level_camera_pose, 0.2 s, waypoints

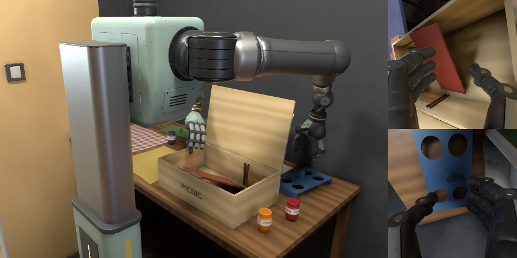R 444 499 1160, -10 99 9, -55 -13 83, 43, tips 0 -32 145, 23 30 147, 0 30 147, -23 30 147. L -1 478 1181, -2 75 -67, -33 62 71, 50, tips 0 34 145, 23 -33 147, 0 -33 147, -23 -33 147. Base. Camera 1437, 0 32 95, 100 0 0
R611625540490599509445487583043t500500500i500500500m500500500r500500500 L500619545498575433467562571050t500500500i500500500m500500500r500500500 B500500500

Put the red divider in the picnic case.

R611625540490599509445487583044t500499500 L505622539508566425447567553050t500501500
